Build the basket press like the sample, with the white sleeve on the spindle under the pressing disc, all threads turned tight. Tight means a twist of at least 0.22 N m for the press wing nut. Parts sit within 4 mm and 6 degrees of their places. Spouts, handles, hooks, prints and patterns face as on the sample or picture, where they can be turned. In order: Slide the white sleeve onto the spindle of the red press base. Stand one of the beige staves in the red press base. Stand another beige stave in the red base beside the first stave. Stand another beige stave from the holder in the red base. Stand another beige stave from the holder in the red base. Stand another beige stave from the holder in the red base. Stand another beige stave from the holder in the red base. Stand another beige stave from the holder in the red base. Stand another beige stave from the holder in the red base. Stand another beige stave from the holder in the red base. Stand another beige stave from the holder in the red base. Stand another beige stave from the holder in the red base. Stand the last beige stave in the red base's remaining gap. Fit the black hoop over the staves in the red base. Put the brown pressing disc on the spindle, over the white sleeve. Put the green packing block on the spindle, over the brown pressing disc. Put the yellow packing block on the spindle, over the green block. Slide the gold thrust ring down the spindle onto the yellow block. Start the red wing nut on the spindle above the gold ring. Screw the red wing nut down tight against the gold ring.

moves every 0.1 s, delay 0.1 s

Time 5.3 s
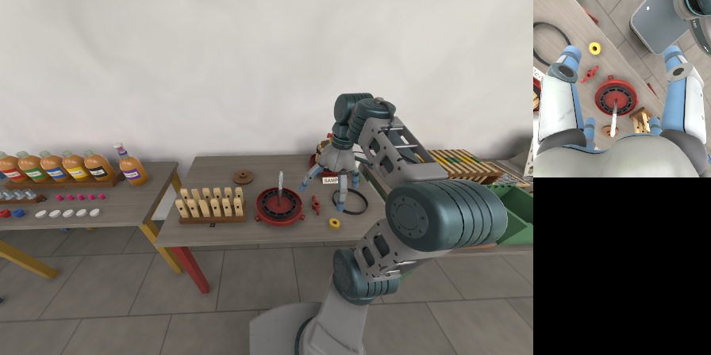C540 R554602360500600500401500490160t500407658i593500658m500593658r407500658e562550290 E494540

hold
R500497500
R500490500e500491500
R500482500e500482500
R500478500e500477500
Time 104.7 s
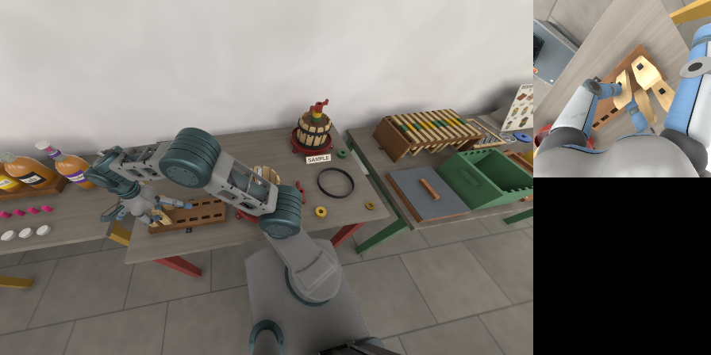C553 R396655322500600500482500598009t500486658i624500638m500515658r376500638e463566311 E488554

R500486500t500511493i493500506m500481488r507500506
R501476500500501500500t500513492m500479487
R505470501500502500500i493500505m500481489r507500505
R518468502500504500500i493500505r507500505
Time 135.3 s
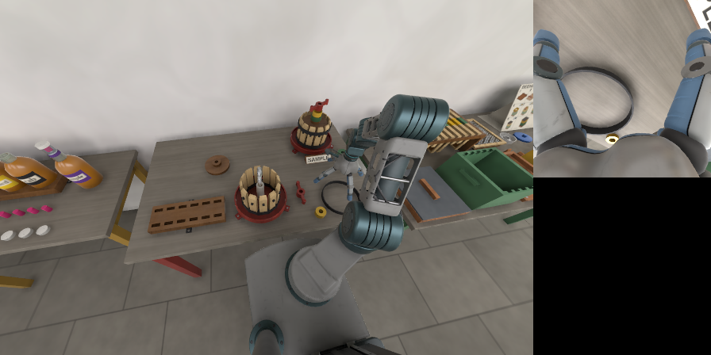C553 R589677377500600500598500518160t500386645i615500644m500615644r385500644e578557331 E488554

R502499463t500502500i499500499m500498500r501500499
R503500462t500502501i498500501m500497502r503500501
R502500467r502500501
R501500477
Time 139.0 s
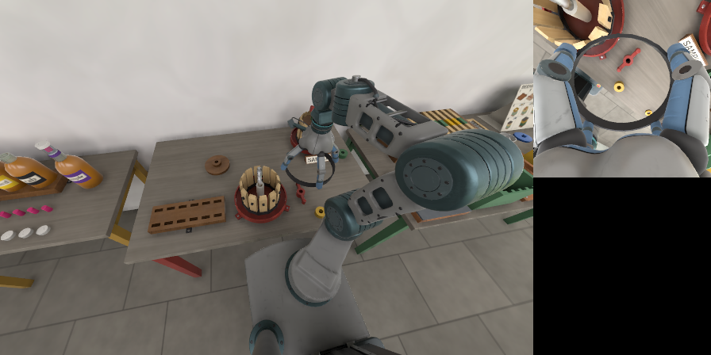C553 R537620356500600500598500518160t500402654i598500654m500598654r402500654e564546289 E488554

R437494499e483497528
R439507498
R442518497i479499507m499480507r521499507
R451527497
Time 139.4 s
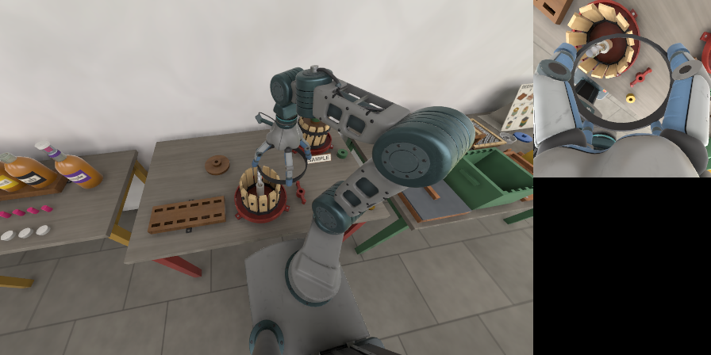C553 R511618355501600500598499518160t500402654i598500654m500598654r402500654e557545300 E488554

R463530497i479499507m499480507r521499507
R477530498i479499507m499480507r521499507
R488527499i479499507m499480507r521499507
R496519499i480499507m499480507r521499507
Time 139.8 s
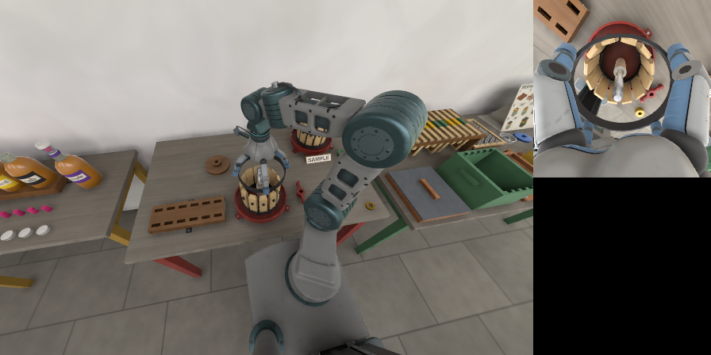C553 R495630354501600500598499518160t500402654i598500654m500598654r402500654e547544308 E488554

R499511500i480499507m499480507r521499507
R500505500i479498507m499480507r521498507
Ri479498507m499480507r521498507
Ri479498507m499480506r521498507
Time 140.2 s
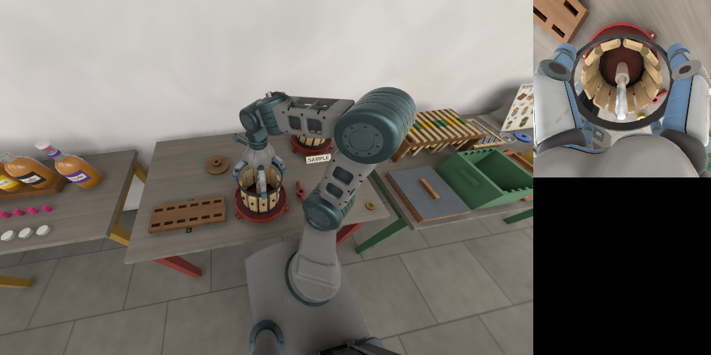C553 R494636354500600500598500518160t500402654i598500654m500598655r402500654e544544310 E488554

Ri479498507m499480506r521498507
Ri479498507m499480506r521498507
R500502500i479498507m499480507r521498507
R500505499i479498507m499480507r521498507
R500506499t499513505i480498507m499480507r521498507
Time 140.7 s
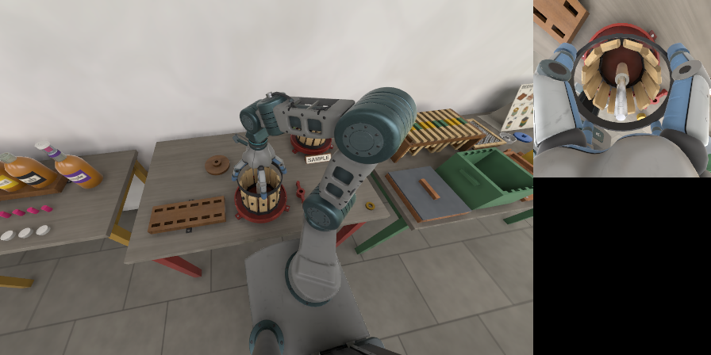C553 R494636354500600500598500518160t500402654i598500654m500598654r402500654e544544310 E488554

R500507499i480498507m499480507r521498507
R500512500i480498507m499480507r521498507
R500518500i479498507m498480507r521498507
R500520500i480498507m498480507r521498507
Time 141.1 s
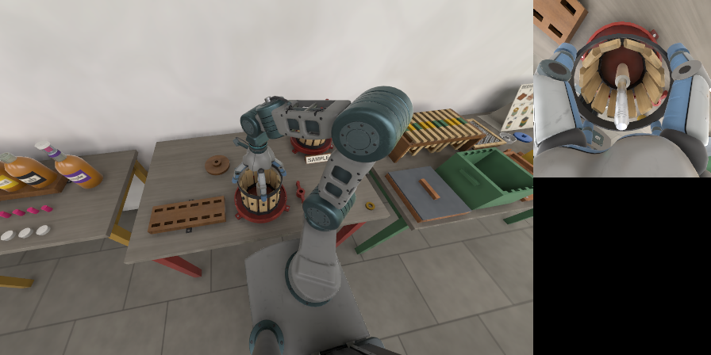C553 R494640354500600500598500518160t500402654i598500654m500598655r402500654e543544311 E488554

R500517500i480498507m498480507r521498507
R500512500i480498507m498480507r521498507
R500507500i480498507m498480507r521498507
R500503500t499513505i480498507m498480506r521498507
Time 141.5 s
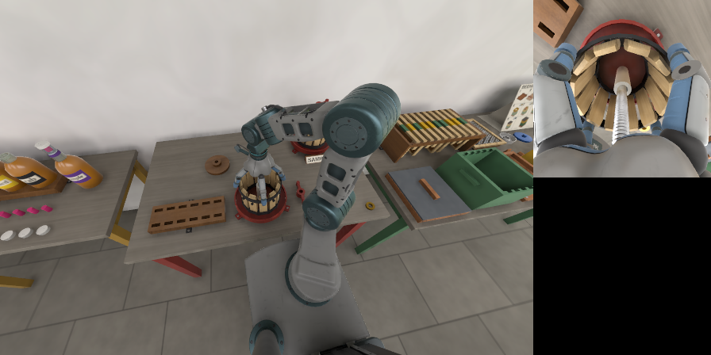C553 R494648354500600500598500518160t500402654i598500654m500598655r402500654e540545314 E488554

Rt499513505i480498507m498480506r521498507
Rt499513505i480498507m498480506r521498507
Rt499513505i480498507m498480507r521498507
R501500499t500510503i485498505m499485505r516498505
Rt500503501i495499502m500495502r505499502
R500499500t500499499i501500499m500501499r499500499
R500498500t500497498i503500498m500503498r497500498
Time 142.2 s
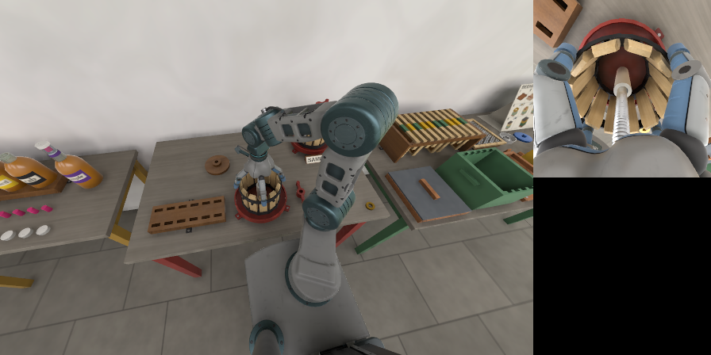C553 R494649354500600500598500518160t500402653i598500654m500598654r402500654e540545314 E488554

R500498500t500495497i505500497m500505497r495500497
R500496500i507500496m500506496r494500496
R500492500t500496498m500506497r494500497
R500483500t500496498i504500497
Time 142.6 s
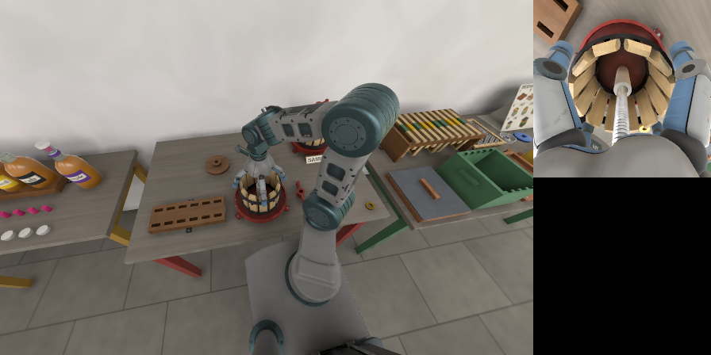C553 R494648354500600500598500518160t500398651i602500652m500602652r398500652e540545313 E488554

R500476500t500501501i495500503m500498502r503500502
R498475502t500508506i490500507m500489507r511500507
R495478504m500488507
R485480511t500509506i490500505m500489505r510500505
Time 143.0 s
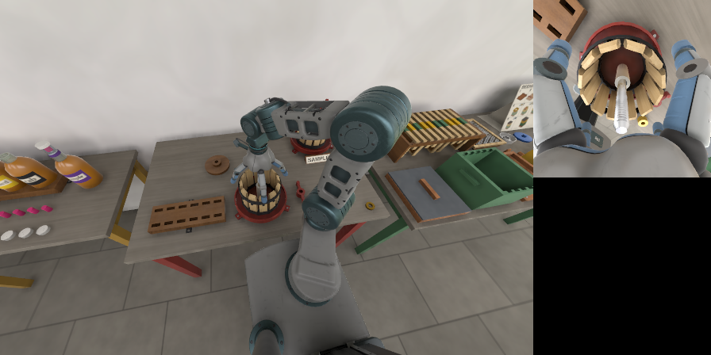C553 R493638354499600500598500518160t500400653i599500654m500600654r400500654e543544310 E488554

R476484517t500512503i487500502m500489502r511500502
R467492523t500513501i487500501m500488501r511500501
R462499527t500513500i488500500m500487500r513500500
R460507529t500511500i489500500m500488500r513500500
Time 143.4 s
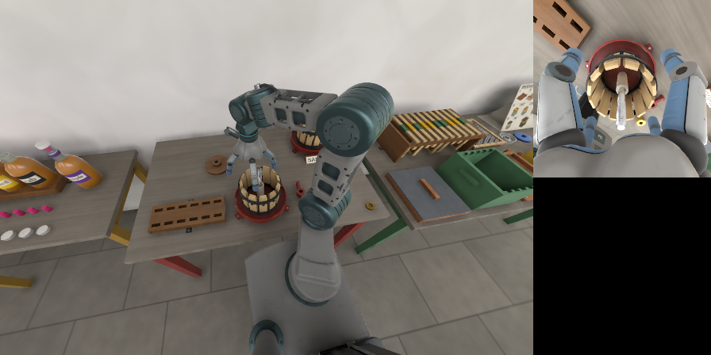C553 R484633361500600500598500518156t500412658i587500658m500587657r412500657e536545315 E488554

R461513530t500512500i489500500m500488500r512500500
R463518530t500512500i489500500m500488500r512500500
R464522529t500512500i489500500m500488500r513500500
R466525529t500512500i489500500m500488500r512500500e465520528
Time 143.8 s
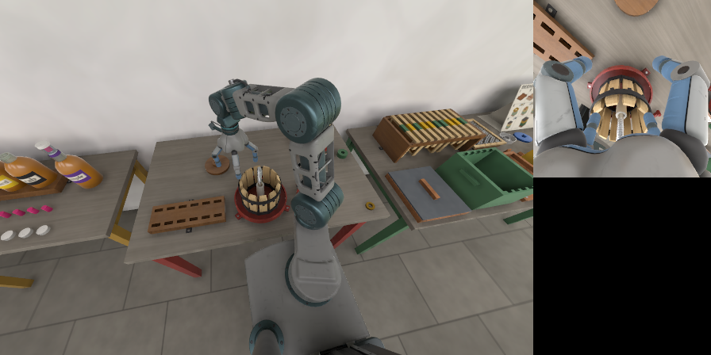C553 R466639375500600499598500518123t500429657i572500658m500571658r428500657e514551330 E488554

R468527530t500512500i489500500m500488500r512500500e467523528
R470528530t500512500i489500500m500488500r512500500e468525526
R471529530t500512500i488500500m500488500r512500500
R472530530t500512500i488500500m500488500r512500500
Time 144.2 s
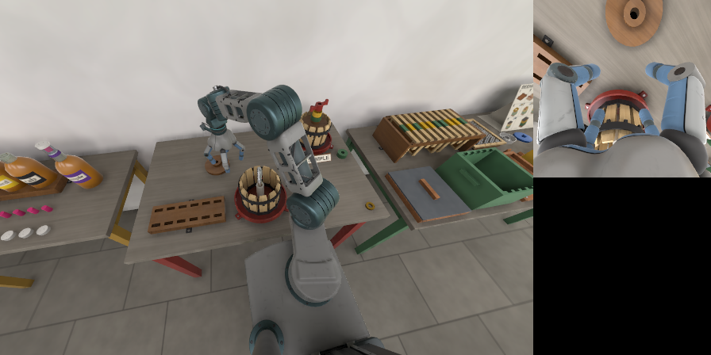C553 R454648385500600499598500518098t500442657i561500658m500559658r440500657e503559339 E488554

R473531530t500512500i488500500m500488500r512500500
R475530529t500510500i488500500m500488500r512500500
R477527527t500505500i489500500m500495500r505500500
R481523523t500503500i494500500m500495500r505500500
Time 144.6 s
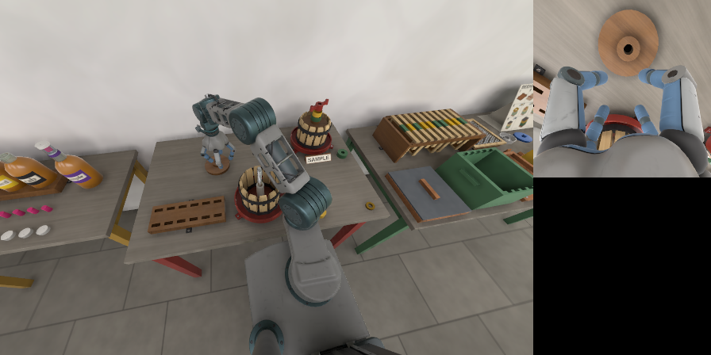C553 R443661398500600499598500518070t500457658i547500658m500545658r454500657e490572349 E488554

R483520519t500502499i497500499m500497499
R486515514t500506499i493500498m500491498r509500498
R489511511t500502499i496500499m500497499r502500499
R492507508t500504499i492500498m500494498r506500498
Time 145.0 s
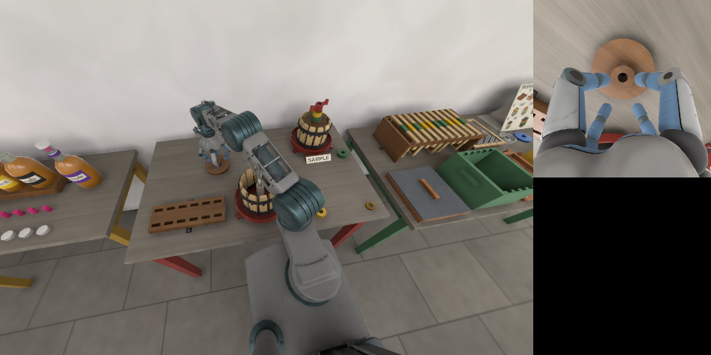C553 R436670406500600499598500518060t500461657i540500657m500540657r460500657e482585355 E488554

R494505505t500497501i502500501m500503501r498500501
R497503502
hold
hold
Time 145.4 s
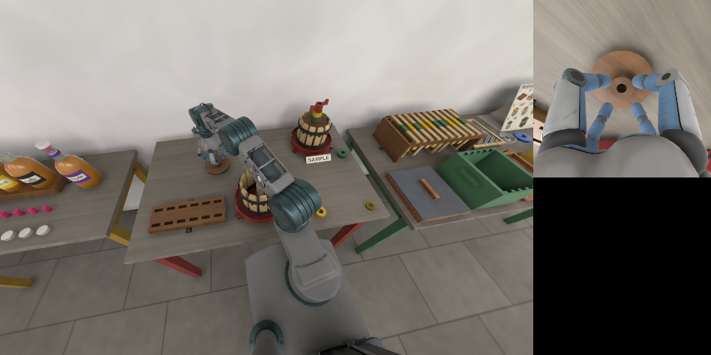C553 R433672408500600500598500518058t500461657i538500657m500538657r462500657e479590356 E488554

hold
R500505500
R500510500t500505500i495500500m500495500r505500500
R500514500
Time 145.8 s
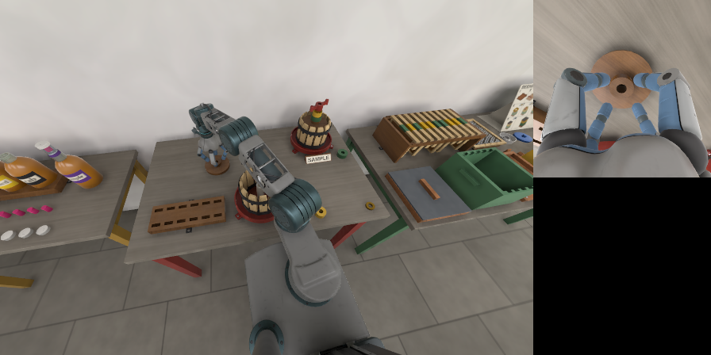C553 R433673408500600500598500518061t500460658i539500657m500540657r461500657e479590356 E488554

R500514500t500505500i495500500
R500511500t500505500i495500500m500495500r505500500
R500507500t500505500i495500500m500495500r505500500
Rt500505500i495500500
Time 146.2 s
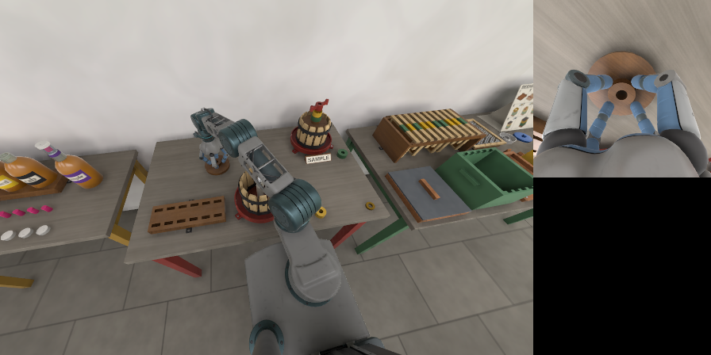C553 R433679408500600500598500518048t500467658i533500657m500534657r467500657e478593356 E488554

Rt500500499i495500500m500495500r501500500
Rt500505498i494500498m500494498r506500498
Rt500514494i480500491m500480491r521500491
Rt500523490i468500483m500469484r533500483
R501493500t500525488i464500479m500465480r537500479
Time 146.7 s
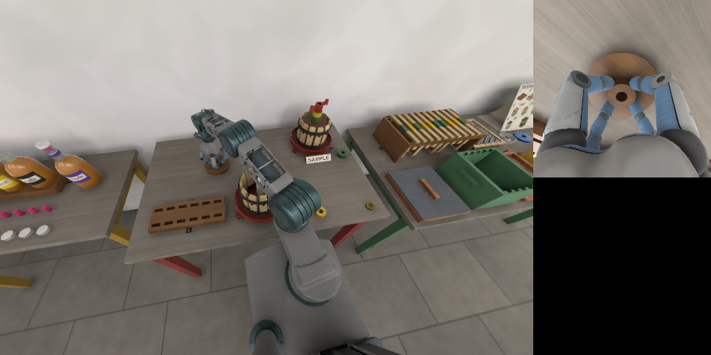C553 R433679408500600500598500518041t500469657i530500657m500530657r469500657e478593356 E488554

R502484499r536500480
R507469495i465500480
R513457489
R520448483e525457486
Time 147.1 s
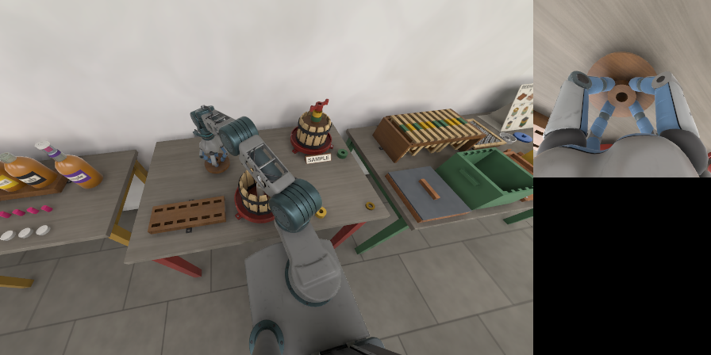C553 R435670407500600500598500518040t500470656i529500657m500529657r470500657e482583354 E488554

R524446479e530457482
R527446476e531458479
R529447474e532460477
R531449472e534464475
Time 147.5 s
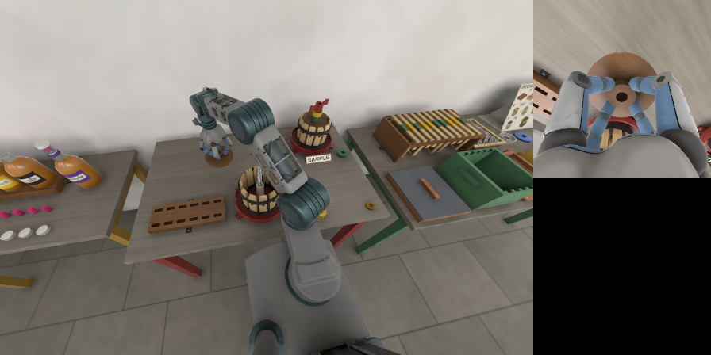C553 R443651399499600501598501518040t500470656i529500657m500529657r470500657e492569348 E488554

R533452471e535467473
R534455468e537471471
R535457466
R538461464
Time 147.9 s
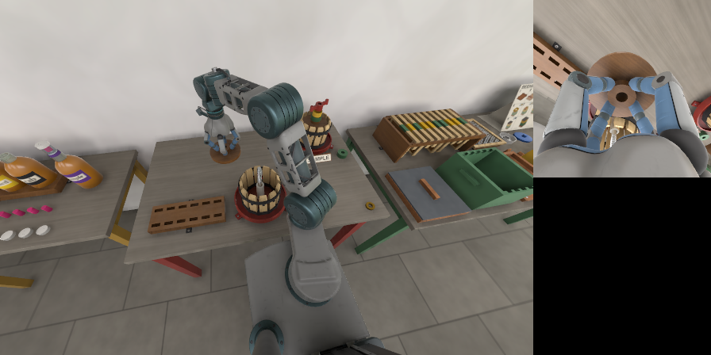C553 R457631387499600501598501518040t500470656i529500657m500529657r470500657e508555336 E488554

R540465463
R542470461
R543475461
R541484463
